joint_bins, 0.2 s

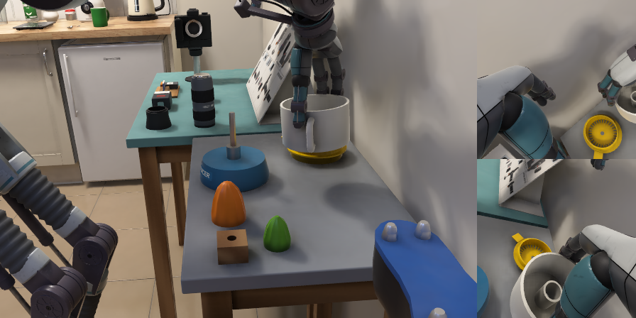R joints -35 137 48 109 -62 27 155, 695 -95 152, 2 0 -100, 37 93 1, 118, tips 22 -15 151, 30 125 154, 5 121 154. L joints 117 46 -73 128 62 -96 76, 638 88 311, 0 0 -100, -100 0 0, 119, tips 22 14 152, 30 -130 154, 6 -130 154. Torso joints 424. Camera 678 -904 399, -14 91 -40, 99 14 -4

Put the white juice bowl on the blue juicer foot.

138 118 133 144 131 140 122 224 128 128 128 128 128 128 128 128 128 129 128 128 128 128 128 128 255 128 128 128 128 128 128 128 128 128 127
